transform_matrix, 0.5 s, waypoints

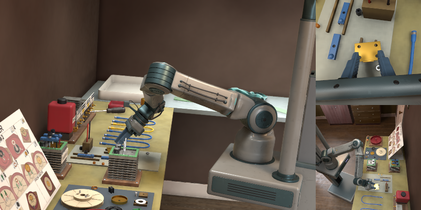R 621 -51 870, 54 33 -77, 51 -86 -1, 36. Base. Camera -163 1778 1533, 31 -92 -24, -94 -34 8
matrix: 0.668 0.511 0.541 0.621 0.392 -0.860 0.328 -0.051 0.632 -0.007 -0.775 0.870; gripper: 0.036
base: 0.000 0.000 0.000

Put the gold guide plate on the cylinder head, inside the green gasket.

matrix: 0.668 0.511 0.541 0.619 0.392 -0.860 0.328 -0.050 0.633 -0.007 -0.774 0.854
